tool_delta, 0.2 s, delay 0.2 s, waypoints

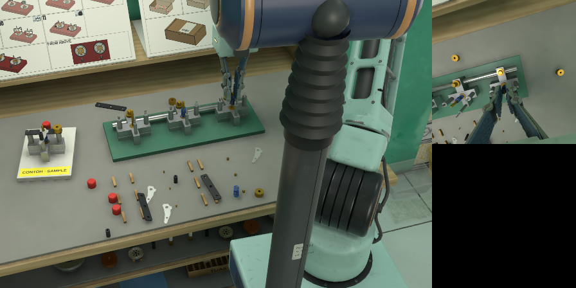R 61 880 1185, -1 100 -1, 95 1 31, 11. Camera 979, 2 66 75, 100 -2 0

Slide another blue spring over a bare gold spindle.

R500500510500500500498
